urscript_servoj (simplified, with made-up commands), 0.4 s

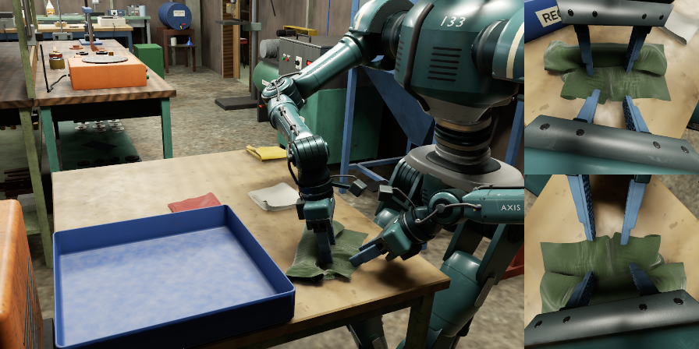R joints 61 7 -87 81 74 -80 -69, 378 65 19, -19 15 -97, 63 78 -1, 62. L joints 31 62 -80 124 28 -27 19, 332 113 18, 37 -61 -70, -86 -51 -1, 42. Torso joints 435. Base. Camera 891 757 518, -43 -83 -37, -89 45 2
right: servoj([1.0567, 0.1247, -1.5184, 1.4103, 1.2995, -1.3911, -1.1978])
right: rq_move(110)
left: servoj([0.5407, 1.0847, -1.3957, 2.1703, 0.4838, -0.4754, 0.3282])
left: rq_move(158)
set_torso([0.435])
set_base([0.000, 0.000, 0.0000])

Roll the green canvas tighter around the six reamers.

right: servoj([1.0563, 0.1230, -1.5188, 1.4127, 1.2967, -1.3919, -1.1935])
left: servoj([0.5402, 1.0801, -1.3956, 2.1659, 0.4827, -0.4755, 0.3281])
set_base([0.000, 0.000, 0.0001])
